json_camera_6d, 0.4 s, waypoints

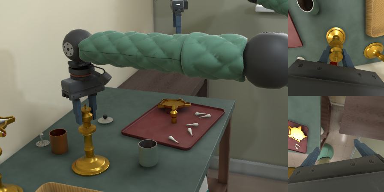R 142 -296 1733, 4 93 37, -3 -37 93, 110. L -164 60 1142, 3 93 37, -75 26 -60, 36. Camera 1457, -4 -93 -37
{"right": {"position": [0.142, -0.296, 1.733], "rotation": [-0.999, 0.045, -0.010, -0.026, -0.372, 0.928], "gripper": 0.110}, "left": {"position": [-0.164, 0.060, 1.142], "rotation": [0.656, 0.260, -0.708, -0.754, 0.264, -0.602], "gripper": 0.036}}

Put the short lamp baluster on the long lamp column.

{"right": {"position": [0.143, -0.296, 1.733], "rotation": [-0.999, 0.044, -0.010, -0.026, -0.373, 0.927], "gripper": 0.110}, "left": {"position": [-0.164, 0.062, 1.143], "rotation": [0.656, 0.260, -0.708, -0.754, 0.266, -0.601], "gripper": 0.026}}
